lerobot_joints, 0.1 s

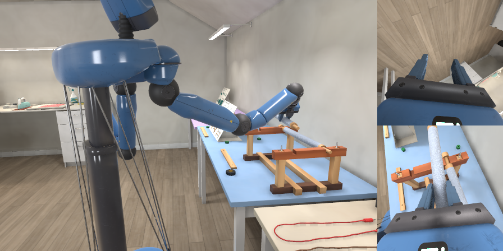R joints 13 58 63 38 -94 126, 789 -234 1098, 46 53 -72, 79 -61 6, 31. L joints 104 0 142 0 -110 -69, -6 583 969, -12 51 -85, -53 69 49, 60. Torso joints 630. Base. Camera -334 -1016 1371, 53 82 -23, 83 -55 -3
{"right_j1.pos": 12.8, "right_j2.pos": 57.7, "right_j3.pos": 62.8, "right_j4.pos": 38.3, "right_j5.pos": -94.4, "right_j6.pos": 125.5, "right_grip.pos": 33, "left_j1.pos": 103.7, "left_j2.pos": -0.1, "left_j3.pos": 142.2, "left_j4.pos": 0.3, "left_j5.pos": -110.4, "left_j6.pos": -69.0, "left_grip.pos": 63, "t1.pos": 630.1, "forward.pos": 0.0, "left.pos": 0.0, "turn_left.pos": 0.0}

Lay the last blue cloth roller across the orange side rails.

{"right_j1.pos": 12.9, "right_j2.pos": 57.5, "right_j3.pos": 63.2, "right_j4.pos": 38.5, "right_j5.pos": -94.4, "right_j6.pos": 125.7, "right_grip.pos": 0, "left_j1.pos": 103.8, "left_j2.pos": -0.1, "left_j3.pos": 142.2, "left_j4.pos": 0.4, "left_j5.pos": -110.4, "left_j6.pos": -69.0, "left_grip.pos": 63, "t1.pos": 630.2, "forward.pos": 0.0, "left.pos": 0.0, "turn_left.pos": 0.0}
